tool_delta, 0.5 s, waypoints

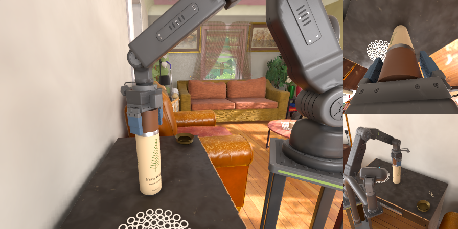R -75 157 445, 0 100 0, 52 0 86, 83. Camera 385, 0 27 96, 100 1 0

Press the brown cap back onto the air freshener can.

R500500495500501500483
